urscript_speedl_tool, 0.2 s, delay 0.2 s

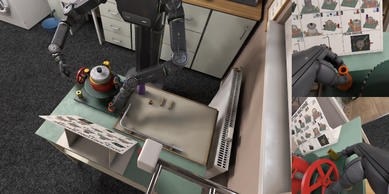R -436 875 743, 91 30 -28, -37 30 -88, 78, tips 12 -6 104, 20 84 105, 6 85 105, -8 34 55, -18 33 50. L -175 910 536, -58 81 8, 14 1 99, 14, tips 13 -25 105, 19 -51 106, 6 -52 105, -8 -36 47, -18 -35 43. Base. Camera 981, 3 83 55, 100 -4 0

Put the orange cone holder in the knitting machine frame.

speedl(in_tool([0.000, 0.000, 0.000, 0.00, 0.00, 0.00]), a=5) # right
rq_move(8) # right
set_thumb([0.000, 0.000, 0.000]) # right
set_index([0.000, 0.000, 0.000]) # right
set_middle([0.000, 0.000, 0.000]) # right
set_ring([0.000, 0.000, 0.000]) # right
set_little([0.000, 0.000, 0.000]) # right
speedl(in_tool([-0.004, 0.000, 0.005, 0.00, 0.00, 0.00]), a=5) # left
rq_move(255) # left
set_thumb([0.000, 0.000, 0.000]) # left
set_index([0.000, 0.000, 0.000]) # left
set_middle([0.000, 0.000, 0.000]) # left
set_ring([0.000, 0.000, 0.000]) # left
set_little([0.000, 0.000, 0.000]) # left
set_base([0.000, 0.000, 0.00])
